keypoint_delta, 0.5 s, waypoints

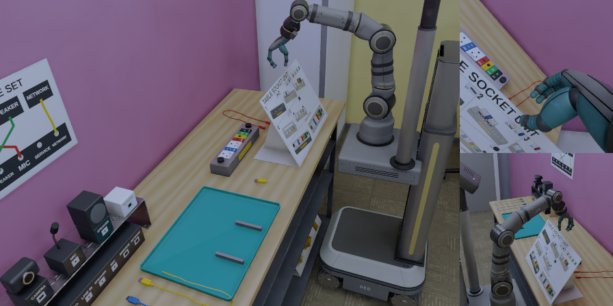R 140 580 1457, 15 99 -7, -90 17 40, 32, tips 13 17 104, 18 62 106, 3 62 106. Base. Camera 900, -5 56 83, 100 10 0

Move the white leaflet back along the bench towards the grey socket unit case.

R586466479496511519434494509t500486500i500513500m500513500 B500500500
